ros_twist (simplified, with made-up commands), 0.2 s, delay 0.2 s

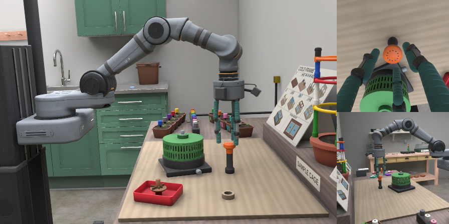R 665 -70 131, 0 0 -100, 49 -87 0, 55. Base. Camera 514 -1223 439, -4 98 -18, 100 4 -4

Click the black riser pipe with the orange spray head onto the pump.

twist: {linear: {x: 0.000, y: -0.001, z: -0.169}, angular: {x: 0.00, y: 0.00, z: 0.00}}
gripper: {position: 0.055}
cmd_vel: {linear: {x: 0.000, y: 0.000}, angular: {z: 0.00}}
